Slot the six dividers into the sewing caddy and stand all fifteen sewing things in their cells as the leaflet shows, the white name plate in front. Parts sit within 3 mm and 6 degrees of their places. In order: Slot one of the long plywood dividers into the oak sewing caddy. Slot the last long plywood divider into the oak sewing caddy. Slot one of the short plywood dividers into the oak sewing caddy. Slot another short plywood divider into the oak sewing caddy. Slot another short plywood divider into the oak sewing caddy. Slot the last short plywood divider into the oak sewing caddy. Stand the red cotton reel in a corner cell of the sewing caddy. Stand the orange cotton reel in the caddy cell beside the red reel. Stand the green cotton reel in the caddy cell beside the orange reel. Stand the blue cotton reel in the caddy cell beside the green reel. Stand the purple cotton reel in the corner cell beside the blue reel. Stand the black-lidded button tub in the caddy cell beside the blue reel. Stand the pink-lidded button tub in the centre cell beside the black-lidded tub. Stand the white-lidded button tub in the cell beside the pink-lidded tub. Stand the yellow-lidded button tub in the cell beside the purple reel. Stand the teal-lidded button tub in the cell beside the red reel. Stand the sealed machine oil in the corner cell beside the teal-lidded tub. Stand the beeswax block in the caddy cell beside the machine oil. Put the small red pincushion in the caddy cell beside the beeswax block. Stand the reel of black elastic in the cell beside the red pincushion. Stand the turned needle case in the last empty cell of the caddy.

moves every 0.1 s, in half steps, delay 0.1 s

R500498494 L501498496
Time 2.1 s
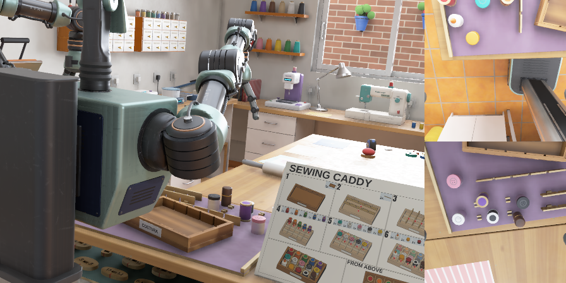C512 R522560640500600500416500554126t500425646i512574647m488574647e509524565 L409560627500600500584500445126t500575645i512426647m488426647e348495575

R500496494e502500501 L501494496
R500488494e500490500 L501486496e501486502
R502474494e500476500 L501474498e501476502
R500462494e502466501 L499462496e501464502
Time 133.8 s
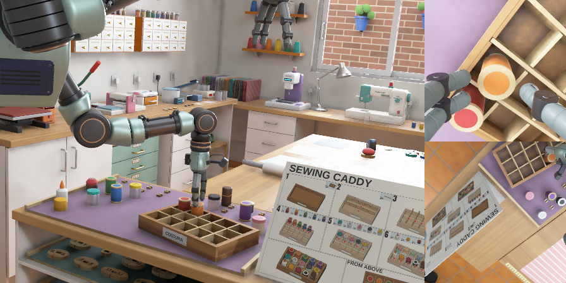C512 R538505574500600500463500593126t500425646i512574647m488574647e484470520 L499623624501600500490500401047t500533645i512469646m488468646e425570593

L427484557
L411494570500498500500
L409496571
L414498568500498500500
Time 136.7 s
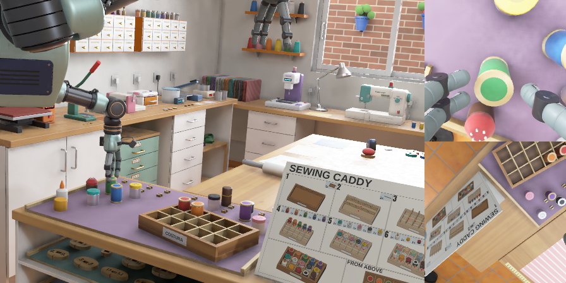C512 R538505574500600500463500593126t500425646i512574647m488574647e484471520 L424631684500600500495500400046t500532645i512469646m488469646e363547638

L499512498t500496500
Lt500497501i500503501m500504501
Lt500496501i500504501m500504501
Lt500496500i500504500m500505500
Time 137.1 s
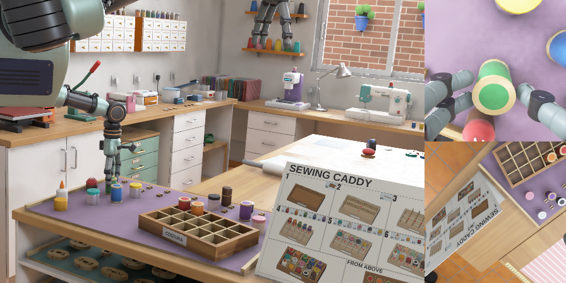C512 R538505574500600500463500593126t500425646i512574647m488574647e484471520 L424633684501600500495500400036t500527645i512473647m488474647e364549637

Lt500495500i500505500m500506500
Lt500499500i500505500m500501500
Li500505500
Lt500495498i500503499m500505498
Lt500490497i500505498m500509497
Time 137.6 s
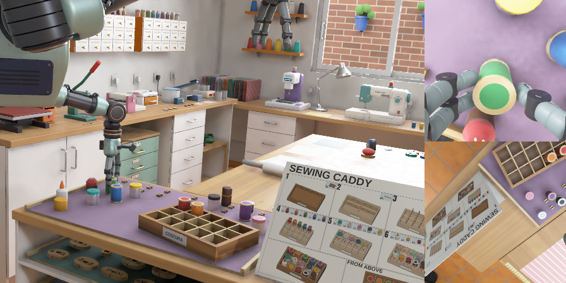C512 R538505574500600500463500593126t500425646i512574647m488574647e484471520 L424633684501600500495500400033t500526646i512477647m488476647e364548637

L499490498t500489497i500505498
L499478498i500506498
L503456495
L511436489
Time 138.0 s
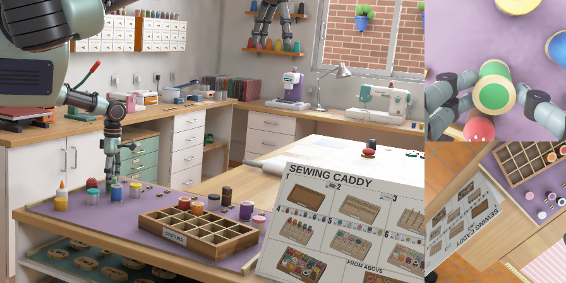C512 R538505574500600500463500593126t500425646i512574647m488574647e484471520 L424631684500600500495500400031t500525645i512477646m488477647e363545639

L533426478
L559430466
L580442457
L585460452
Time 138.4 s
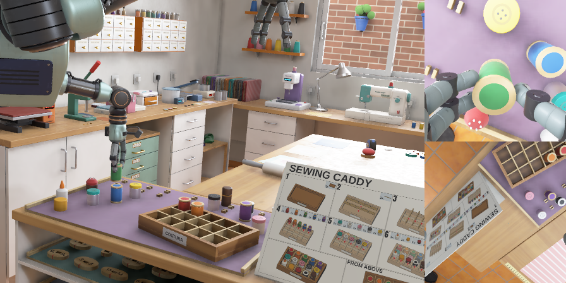C512 R538505574500600500463500593126t500425646i512574647m488574647e484471520 L431619681501600501495501400031t500525645i512477646m488477647e363542642

L583476452500502500500
L581484453
L576488454500502500500
L579490451
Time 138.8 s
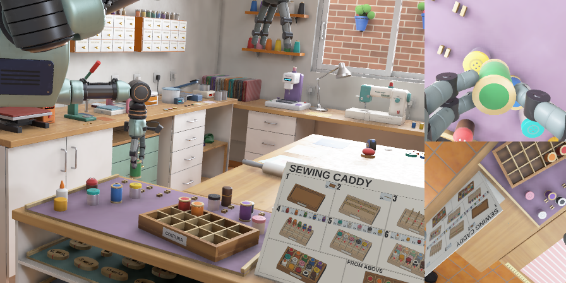C512 R538505574500600500463500593126t500425646i512574647m488574647e484471520 L451613671501600500494500400031t500525645i512477646m488477647e380557634

L578492448500502500500
L579492442
L580490438
L582490433500502500500
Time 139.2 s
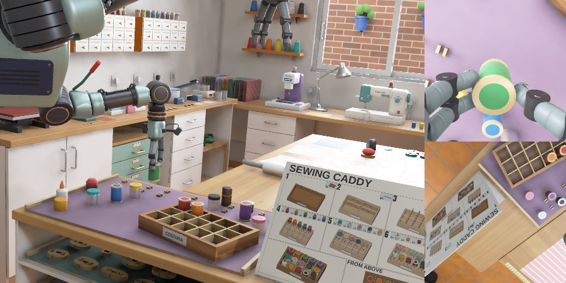C512 R538505574500600500463500593126t500425646i512574647m488574647e484471520 L465612662501600500493500400031t500525645i512477646m488477647e393564627

L579490430
L576490425502502501500
L575490419
L575490412500502500500
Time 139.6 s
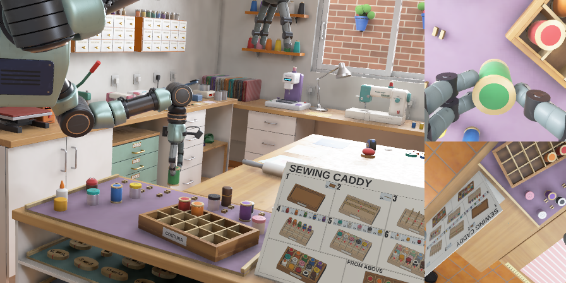C512 R538505574500600500463500593126t500425646i512574647m488574647e484471520 L481610648500600500492500400031t500525645i512477646m488477647e410568614

L575490412
L574494408500502500500
L572502407
L570514409501502498500
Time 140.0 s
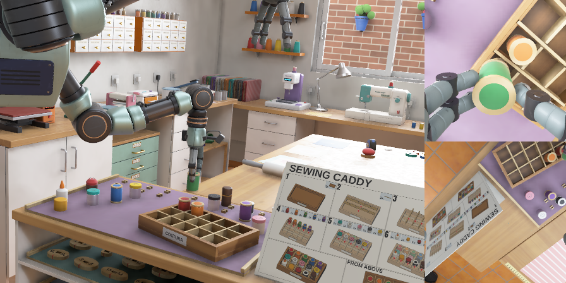C512 R538505574500600500463500593126t500425646i512574647m488574647e484470520 L499609628500600500490500400031t500525645i512477646m488477647e429567596

L557528424
L539542446t500490497i500507498m500508498
L523544469t500489497m500509498
L507538487t500488496i500509497
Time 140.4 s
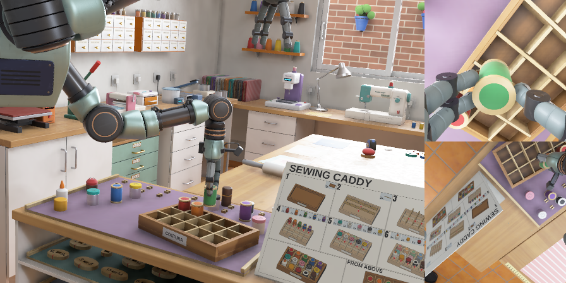C512 R538505574500600500463500593126t500425646i512574647m488574647e484470520 L510616614500600500490500401030t500524645i512477646m488477647e435565587

L499522498t500487496m500511497
hold
hold
hold
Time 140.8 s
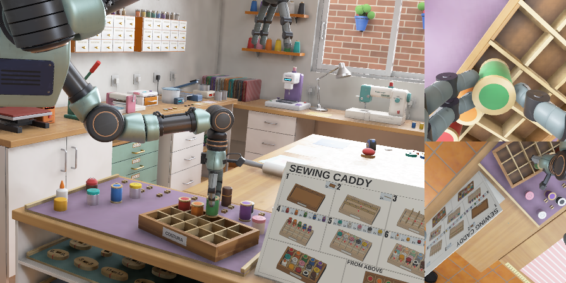C512 R538505574500600500463500593126t500425646i512574647m488574647e484470520 L511620614501600500490500401030t500524645i512477646m488477647e435565587

L499498498
L499506498
L498520499502500501500
L498530499
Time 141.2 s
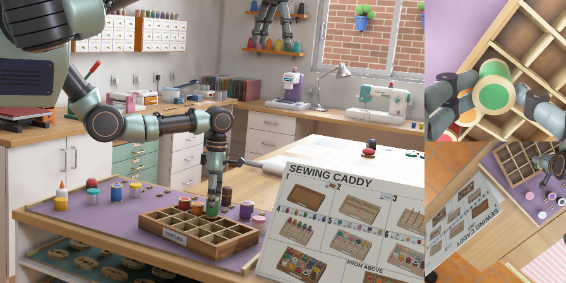C512 R538505574500600500463500593126t500425646i512574647m488574647e484470520 L511622614501600501490501401030t500524645i512477646m488477647e435565587

L498532499
L499528498500500500500
L499518498
L497512497t500493498i500505499m500505499
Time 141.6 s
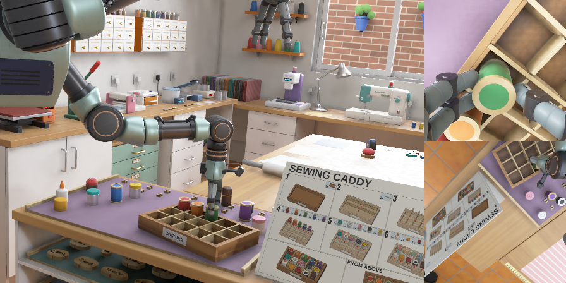C512 R538505574500600500463500593126t500425646i512574647m488574647e484470520 L511628614500600501490501401030t500524645i512477646m488477647e435565588

Lt500499500i500501500m500501500
Lt500502500i500498500m500498500
Lt500503500i500497500m500497500
Lt500503500i500497500m500497500
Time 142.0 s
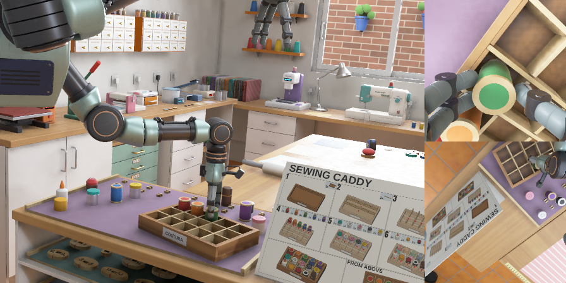C512 R538505574500600500463500593126t500425646i512574647m488574647e484470520 L511629614500600501490501401034t500526645i512475646m488475647e435565588

hold
Lm500498500
Li500499500
Li500499500
hold
Li500499500
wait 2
L499482498t500506500i500494500m500494500
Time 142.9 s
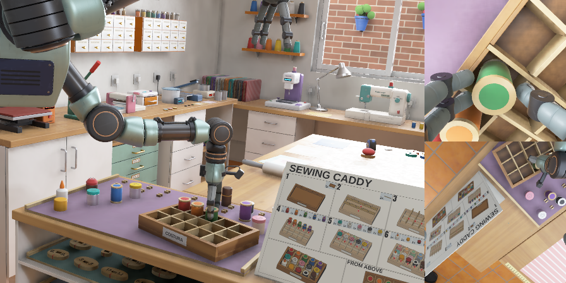C512 R538505574500600500463500593126t500425646i512574647m488574647e484470520 L511629614500600501490501401039t500528645i512472647m488472647e435565588

L498468499
L492462506
L479464517
L458472541
